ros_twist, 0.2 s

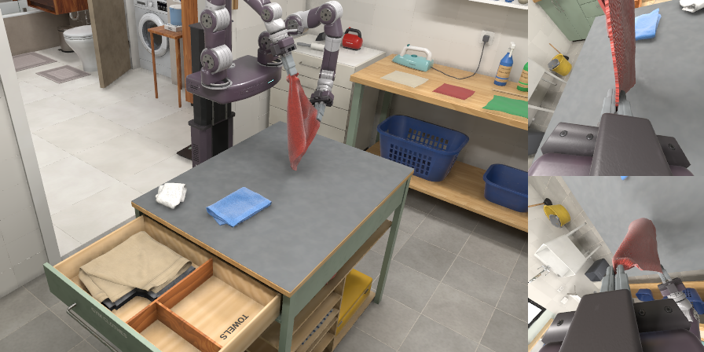R 418 -163 1322, 46 4 -89, -84 33 -42, 5. L 422 61 1060, 31 -75 -59, -91 -7 -40, 7. Base. Camera 1362 -1584 1911, -51 69 -52, 79 61 4

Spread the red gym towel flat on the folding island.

right_twist: {linear: {x: 0.022, y: -0.085, z: -0.050}, angular: {x: 0.15, y: -0.02, z: -0.51}}
right_gripper: {position: 0.007}
left_twist: {linear: {x: 0.021, y: 0.035, z: 0.065}, angular: {x: 0.37, y: -0.23, z: 0.17}}
left_gripper: {position: 0.000}
cmd_vel: {linear: {x: 0.000, y: 0.000}, angular: {z: 0.00}}
